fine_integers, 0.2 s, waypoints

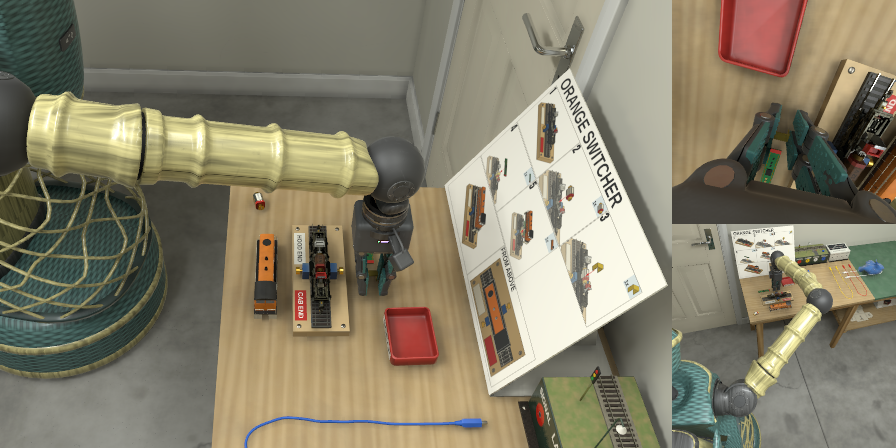R 864 -395 848, 0 0 -100, -97 -22 0, 19. Camera 871 -1079 1715, -7 67 -74, 98 18 7
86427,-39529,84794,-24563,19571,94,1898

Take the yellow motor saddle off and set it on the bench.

86371,-39547,84239,-24551,19554,49,10
